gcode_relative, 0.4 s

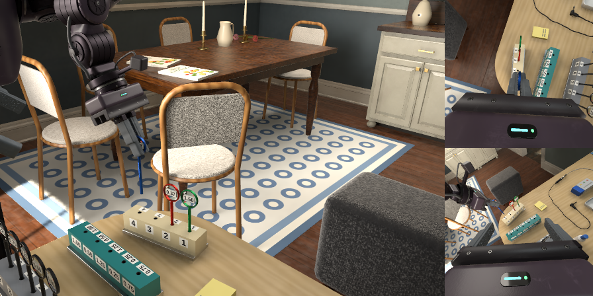R 500 -76 316, 32 73 -60, 85 -51 -17, 110. L 481 157 196, 48 8 -87, 16 -99 -1, 5. Camera 1052 -304 520, -57 72 -41, 78 63 3

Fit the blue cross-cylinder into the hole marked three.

T1 G91 G1 X0.6 Y0.0 Z-0.2
T2 G91 G1 X30.0 Y4.9 Z-14.5 A0.0 B0.0 C0.0 S0.0
